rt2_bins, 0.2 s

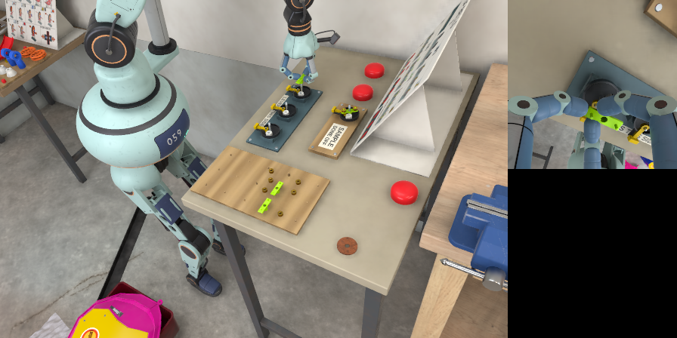R 359 271 53, 0 0 -100, -4 -100 0, 13, tips 0 -14 132, 13 7 133, -13 7 132. Base. Camera 820 -603 744, -44 54 -72, 86 49 -16

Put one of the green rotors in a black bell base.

0 129 128 124 128 129 129 238 128 128 128 128 127 127 128 128 128 128 128 128
